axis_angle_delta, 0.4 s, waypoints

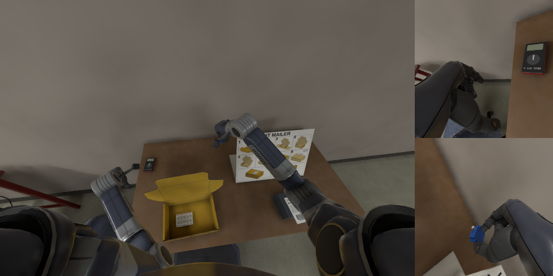R 534 -78 267, 12 -17 -98, 82 58 0, 10, tips 15 29 124, 15 62 125, 7 46 62, -10 44 55, -22 42 51. L 376 414 123, 0 0 -100, -75 -66 0, 50, tips 15 -2 124, 15 -91 126, 6 -43 74, -10 -40 66, -22 -39 60. Base. Head 0 52. Camera 109 0 809, 62 0 -78, 0 -100 0

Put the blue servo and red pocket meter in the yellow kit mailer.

right position: 0.0 0.1 0.0; gripper: 0.0; thumb: 0.2 1.7 -0.5; index: 0.3 -1.7 -0.5; middle: 0.0 0.0 0.0; ring: 0.0 0.0 0.0; little: 0.0 0.0 0.0
left position: 7.8 -1.3 -2.4; rotation: 0.00 -0.01 1.00 25.5; gripper: 5.2; thumb: 0.0 0.2 0.0; index: 0.0 -0.1 0.0; middle: 0.0 0.0 0.1; ring: 0.0 0.0 -0.1; little: 0.0 0.0 0.0
base: 0.0 0.0 0.0
